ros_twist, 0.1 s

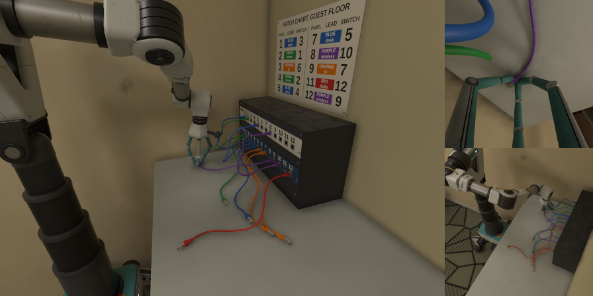R 486 158 832, -13 18 -97, -92 -38 5, 6, tips 0 -21 198, 4 1 199, -4 0 200. Base. Camera 395 -685 1262, 22 89 -40, 96 -27 -6

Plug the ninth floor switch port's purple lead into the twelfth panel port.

twist: {linear: {x: 0.004, y: -0.002, z: 0.038}, angular: {x: 0.01, y: -0.01, z: -0.04}}
gripper: {position: 0.017}
thumb: {thumb_x: 0.000, thumb_y: 0.000, thumb_z: 0.000}
index: {index_x: 0.000, index_y: 0.000, index_z: 0.000}
middle: {middle_x: 0.000, middle_y: 0.000, middle_z: 0.000}
cmd_vel: {linear: {x: 0.000, y: 0.000}, angular: {z: 0.00}}
